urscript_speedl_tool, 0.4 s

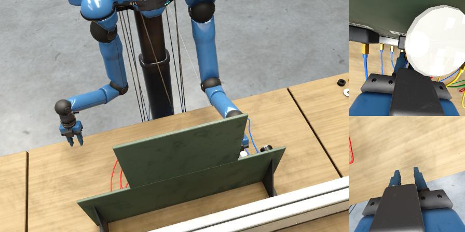R -562 1341 793, 1 97 -26, -100 0 -7, 37. L 208 1290 651, 9 93 -35, -97 0 -25, 15. Base. Camera 1473, -5 82 57, 100 6 0

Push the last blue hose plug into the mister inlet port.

speedl(in_tool([0.000, 0.000, 0.000, 0.00, 0.00, 0.00]), a=5) # right
rq_move(153) # right
speedl(in_tool([0.009, 0.000, 0.004, 0.00, 0.02, 0.00]), a=5) # left
rq_move(180) # left
set_base([-0.001, 0.000, 0.001])
